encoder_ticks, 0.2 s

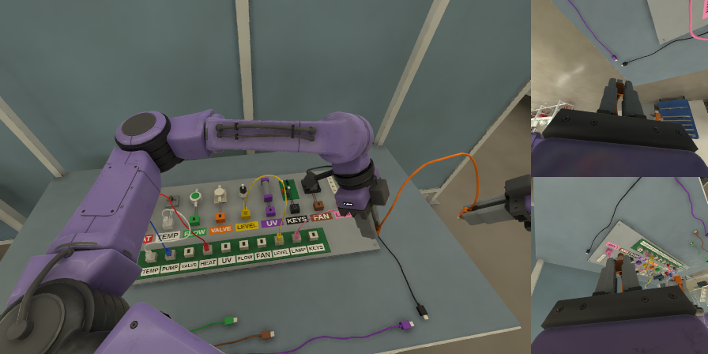R joints 91 56 98 86 -37 -97 -23, 570 -231 272, 7 49 -87, -99 14 0, 15. L joints 96 31 94 104 -48 -80 -3, 441 -42 271, -7 -49 -87, 99 -14 0, 15. Torso joints 736. Base. Camera 121 35 692, 61 30 -73, 45 -89 0
3088,2690,3161,3028,1627,949,1788,15,3136,2403,3113,3234,1502,1132,2009,15,736,0,0,2048

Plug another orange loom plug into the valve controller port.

3088,2688,3161,3027,1626,949,1789,0,3135,2406,3113,3235,1503,1132,2008,0,736,0,0,2063
